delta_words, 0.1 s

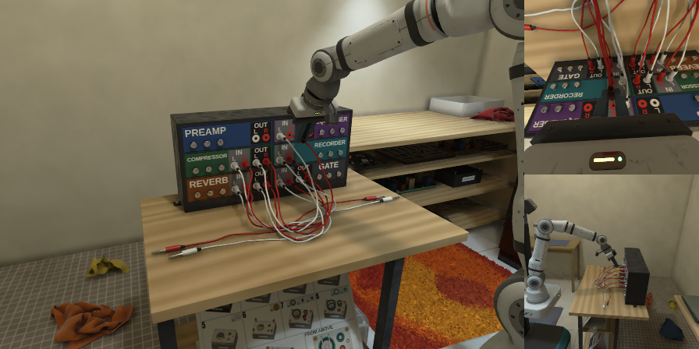R 103 220 869, -20 84 50, -93 0 -37, 11. Base. Camera 422, 0 35 94, 100 1 0

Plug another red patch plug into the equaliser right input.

R left 2 down 2 away 3 tipaway 0 close 11 B500500500
